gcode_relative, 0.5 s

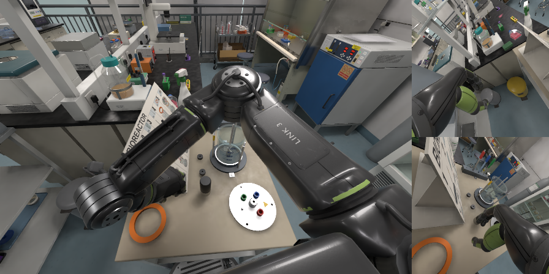R 310 37 154, 1 -2 -100, 64 -77 2, 36, tips 15 21 125, 23 72 126, 7 72 126, -10 40 66, -22 39 60. L 425 387 425, 0 1 -100, -100 0 0, 32, tips 15 -23 124, 21 -71 125, 4 -70 125, -12 -71 121, -27 -72 109. Base. Head -15 46. Camera 101 -17 584, 67 -18 -72, -26 -97 0

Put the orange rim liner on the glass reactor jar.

T1 G91 G1 X7.8 Y45.9 Z-84.3 A0.6 B0.3 C-3.7 S35.8
T2 G91 G1 X-0.4 Y-0.2 Z0.2 A0.0 B0.0 C0.0 S32.0
